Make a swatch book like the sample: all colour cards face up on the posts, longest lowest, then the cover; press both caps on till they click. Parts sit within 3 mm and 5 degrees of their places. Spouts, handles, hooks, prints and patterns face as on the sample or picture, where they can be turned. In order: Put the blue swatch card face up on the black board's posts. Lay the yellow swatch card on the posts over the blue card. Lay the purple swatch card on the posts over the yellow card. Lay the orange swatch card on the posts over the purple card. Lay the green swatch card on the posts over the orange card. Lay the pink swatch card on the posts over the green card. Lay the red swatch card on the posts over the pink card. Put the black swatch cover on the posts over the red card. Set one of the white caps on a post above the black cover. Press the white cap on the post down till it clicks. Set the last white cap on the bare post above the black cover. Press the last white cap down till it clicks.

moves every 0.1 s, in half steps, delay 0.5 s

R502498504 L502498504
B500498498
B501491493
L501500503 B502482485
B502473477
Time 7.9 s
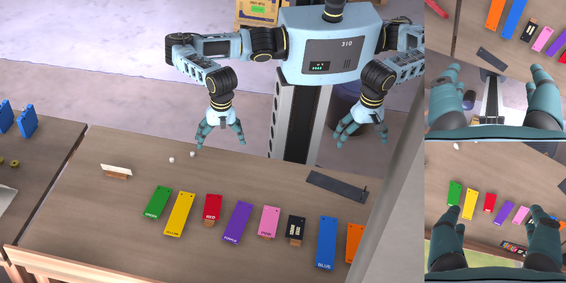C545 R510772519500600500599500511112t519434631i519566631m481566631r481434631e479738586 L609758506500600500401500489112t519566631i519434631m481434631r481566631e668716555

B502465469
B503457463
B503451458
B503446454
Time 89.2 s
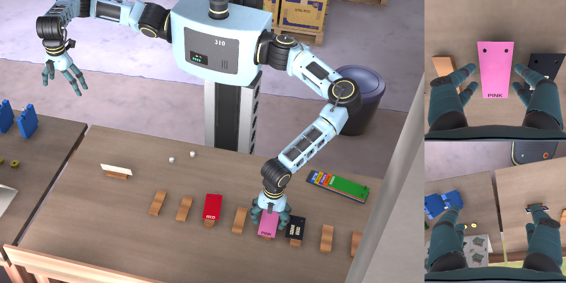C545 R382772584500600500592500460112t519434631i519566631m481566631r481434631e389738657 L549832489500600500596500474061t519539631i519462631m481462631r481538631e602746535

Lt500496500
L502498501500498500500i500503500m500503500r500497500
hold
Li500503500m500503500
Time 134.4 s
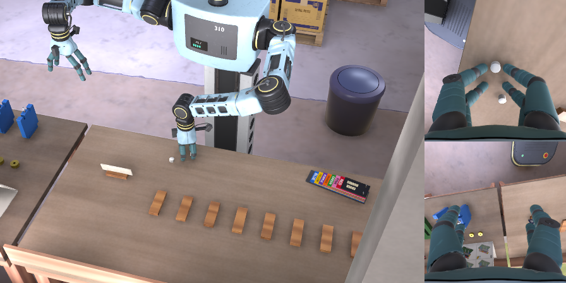C545 R382772604500600500592500460112t519434631i519566631m481566631r481434631e389738677 L483835564500600500516500401020t519518631i519482631m481481631r481518631e551750544

Lt500498500m500502500
hold
hold
L502488501
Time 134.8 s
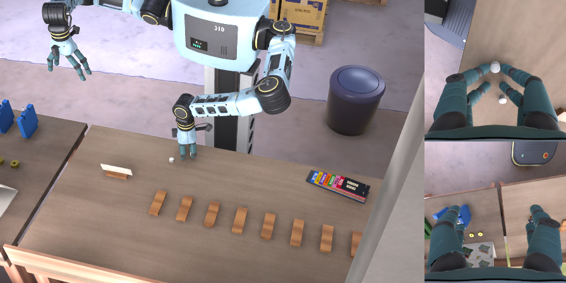C545 R382772604500600500592500460112t519434631i519566631m481566631r481434631e389738677 L483835564500600500516500401015t519516630i519484630m481485630r481514630e551750544

L502474501e504478498
L507450500
L514434497
L533426492
L554428484
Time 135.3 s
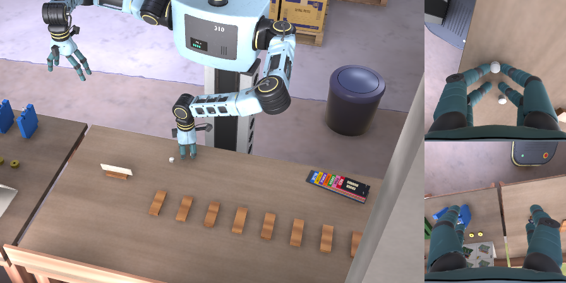C545 R382772604500600500592500460112t519434631i519566631m481566631r481434631e389738677 L483835563501600500516500401014t519515631i519485630m481487630r481513630e551750544

L585444476
L609464468
L630482464
L642494460
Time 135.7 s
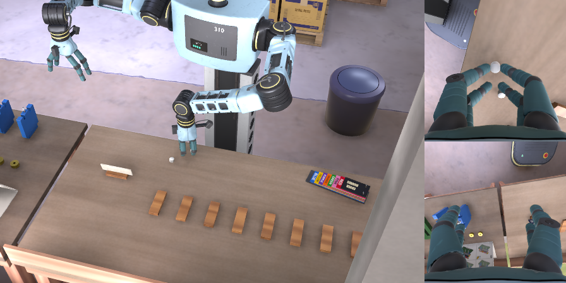C545 R382772604500600500592500460112t519434631i519566631m481566631r481434631e389739677 L484828563500600500516500401014t519515631i519485630m481487630r481513630e553745544

L647498458500500500500e654496540
L650500458e652500555
L650500458e650506570
L650502458e639516582
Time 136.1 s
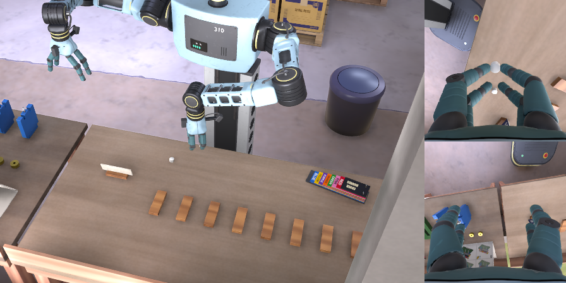C545 R382772604500600500592500460112t519434631i519566631m481566631r481434631e389739677 L496819559500600500516500401014t519515631i519485630m481487630r481513630e570740544

L650502458e634522595
L651502459
L653500457
L653502457
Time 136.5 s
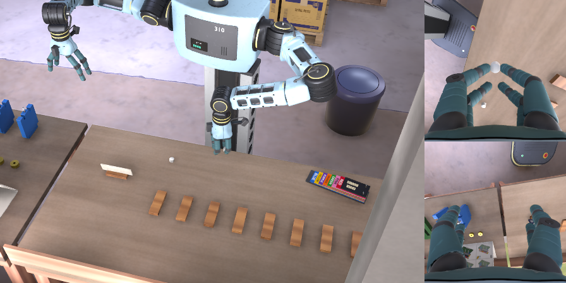C545 R382772604500600500592500460112t519434631i519566631m481566631r481434631e389738677 L518819552499600500516500401014t519515631i519485630m481487630r481513630e594740551

L653502457
L651502459
L653502457e546532601
L653500457
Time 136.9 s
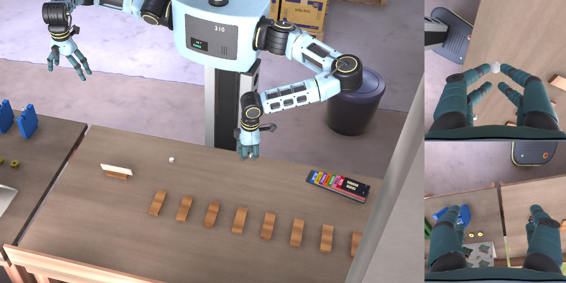C545 R382772604500600500592500460112t519434631i519566631m481566631r481434631e389738677 L540819545499600500516500401014t519515631i519485630m481487630r481513630e614744566

L651500459
L651502459
L651502459
L653502457e506514532
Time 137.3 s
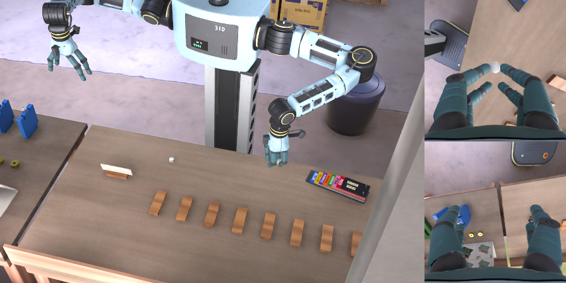C545 R382772604500600500592500460112t519434631i519566631m481566631r481434631e389738677 L563819538499600500516500401014t519515631i519485630m481487630r481513630e625749583

L653502457
L650504458
L638508462
L623512467
